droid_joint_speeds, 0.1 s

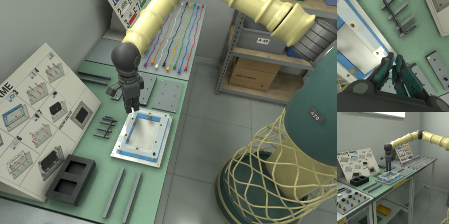R joints 113 52 59 102 102 76 -139, 750 -308 926, -1 0 -100, 7 -100 0, 8. Torso joints 606. Base. Camera 843 234 1568, -26 -57 -77, -94 34 6

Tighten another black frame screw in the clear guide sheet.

[0.02, 0.01, -0.01, 0.03, -0.02, -0.04, 0.21, 1.00, 0.000, 0.000, 0.000, 0.00]
